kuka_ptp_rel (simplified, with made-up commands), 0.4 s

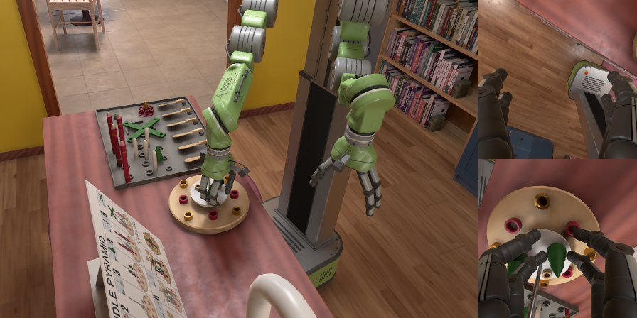R joints -43 52 10 21 31 -101 48, 505 214 89, 0 -4 -100, 89 45 -2, 41, tips 18 -29 147, 18 29 147, -18 21 149, -18 -23 150. L joints 47 -26 97 45 65 -154 124, 332 499 237, 1 0 -100, 27 -96 0, 126, tips 18 74 147, 18 -74 147, -18 -74 147, -18 74 147. Torso joints 797. Base. Camera 965 945 879, -47 -64 -61, -83 56 4

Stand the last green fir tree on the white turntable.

R: PTP_REL {A1 -3.37, A2 -3.85, A3 3.69, A4 4.08, A5 1.65, A6 -3.92, A7 -0.33}
R: GRIP(42.1)
R: SET_thumb({thumb_x 0.0, thumb_y 1.1, thumb_z 0.0})
R: SET_index({index_x 0.0, index_y -2.0, index_z 0.0})
R: SET_middle({middle_x 0.0, middle_y 4.3, middle_z -1.9})
R: SET_ring({ring_x 0.0, ring_y -4.6, ring_z -2.1})
L: PTP_REL {A1 0.00, A2 -0.09, A3 -0.37, A4 0.39, A5 -0.19, A6 0.21, A7 -0.19}
SET_torso({t1 1.7})
